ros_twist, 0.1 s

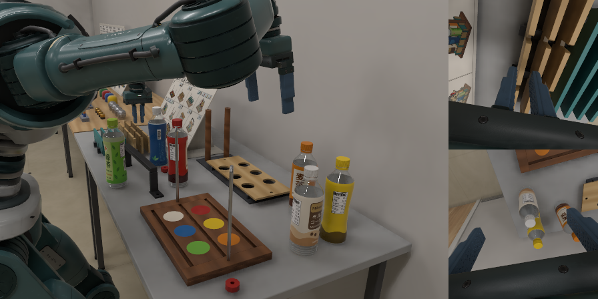R 446 -261 1113, 18 -1 -98, 0 100 -1, 110. L 422 656 848, 0 0 -100, -100 -1 0, 18. Base. Camera 39 -856 1262, 44 84 -33, 89 -46 2

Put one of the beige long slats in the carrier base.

right_twist: {linear: {x: 0.000, y: 0.000, z: 0.000}, angular: {x: 0.00, y: 0.00, z: 0.00}}
right_gripper: {position: 0.110}
left_twist: {linear: {x: -0.001, y: -0.001, z: -0.009}, angular: {x: 0.00, y: 0.00, z: 0.00}}
left_gripper: {position: 0.018}
cmd_vel: {linear: {x: 0.000, y: 0.000}, angular: {z: 0.00}}
